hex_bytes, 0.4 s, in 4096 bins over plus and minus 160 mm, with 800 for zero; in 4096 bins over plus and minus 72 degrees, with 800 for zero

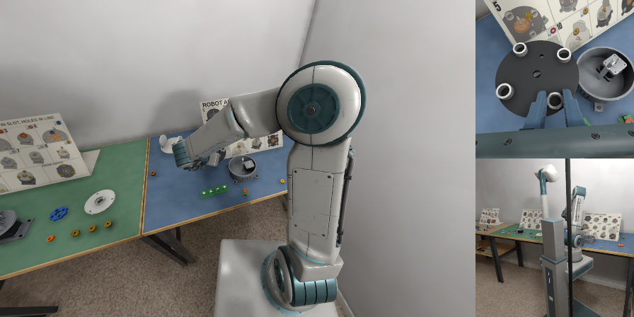R -107 498 449, 16 77 62, 97 0 -26, 22. Base. Head 2 48. Camera 643, 0 74 67, 100 0 0

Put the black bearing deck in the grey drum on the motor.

8C49DD7CC6CF81A964FEB800800800800800
